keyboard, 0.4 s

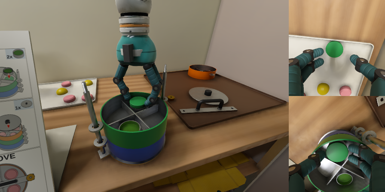R -17 157 266, 1 100 -1, 94 -1 -33, 44, tips 0 -31 146, 12 30 147, -12 30 146. L -537 193 451, 0 100 1, -37 -1 93, 52, tips 0 35 146, 12 -34 147, -12 -34 147. Base. Head 30 30. Camera 260, 0 50 87, 100 0 0

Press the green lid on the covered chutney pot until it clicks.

R> r5 thumb 0 -1 0
